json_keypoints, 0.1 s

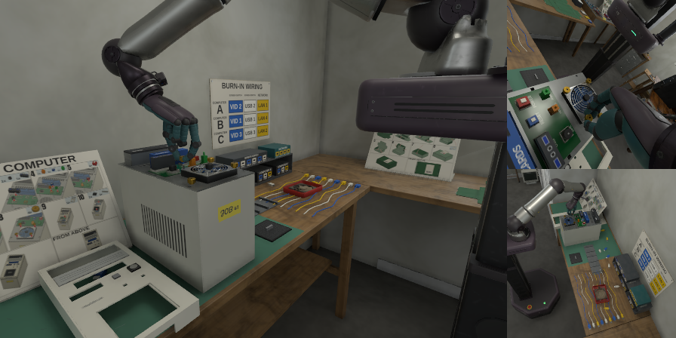R 492 254 289, 0 0 -100, -88 -47 0, 7, tips 15 35 124, 24 58 125, 7 58 125, -10 43 56, -22 42 51. Base. Camera -26 614 422, 63 -73 -26, -76 -65 0
{"arm": {"points": [491.3, 254.3, 408.6, 504.0, 260.2, 288.6, 479.7, 247.3, 288.5], "thumb": [14.7, 35.5, 123.5], "index": [23.7, 57.6, 125.4], "middle": [6.8, 58.2, 125.0], "ring": [-9.9, 42.9, 55.6], "little": [-21.8, 41.6, 51.2]}, "base": [0.0, 0.0, 0.000]}

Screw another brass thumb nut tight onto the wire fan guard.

{"arm": {"points": [492.2, 254.8, 405.4, 500.8, 260.3, 285.4, 484.8, 248.4, 285.4], "thumb": [17.0, 48.1, 119.4], "index": [21.9, 49.3, 122.4], "middle": [6.6, 53.4, 123.1], "ring": [-10.0, 42.7, 55.6], "little": [-21.3, 41.2, 51.6]}, "base": [0.2, 0.1, 0.000]}
